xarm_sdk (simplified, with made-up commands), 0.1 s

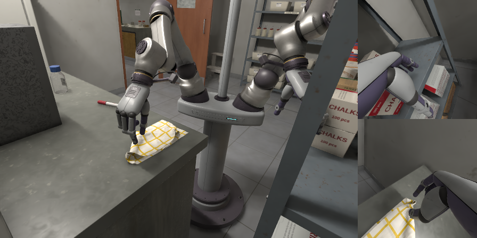R 657 -182 935, 0 0 -100, 99 -10 0, 14, tips 16 26 137, 25 76 138, 6 36 99, -11 31 88. L 500 251 989, 0 0 -100, -85 -52 0, 106, tips 17 12 136, 28 -115 137, 5 -116 138, -18 -116 134. Camera 1105 83 1272, -84 -26 -48, -31 95 3
right.set_servo_cartesian([657.0, -182.1, 934.8, 179.8, -0.1, 84.2])
right.set_gripper_position(110)
right.move_thumb(16.2, 25.9, 137.0)
right.move_index(24.7, 75.7, 138.5)
right.move_middle(5.5, 36.3, 98.6)
right.move_ring(-10.9, 30.6, 88.4)
left.set_servo_cartesian([500.0, 251.5, 989.1, 180.0, -0.1, -58.5])
left.set_gripper_position(850)
left.move_thumb(16.5, 12.1, 135.8)
left.move_index(28.4, -114.9, 137.3)
left.move_middle(5.5, -115.6, 137.8)
left.move_ring(-17.6, -116.0, 133.8)

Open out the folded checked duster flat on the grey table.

right.set_servo_cartesian([612.1, -161.4, 940.8, 180.3, -0.3, 81.7])
right.set_gripper_position(112)
right.move_thumb(16.2, 26.0, 137.0)
right.move_index(24.7, 76.2, 138.7)
right.move_middle(5.5, 36.7, 98.7)
right.move_ring(-10.9, 30.6, 88.6)
left.set_servo_cartesian([499.8, 251.6, 989.3, 180.0, -0.1, -58.5])
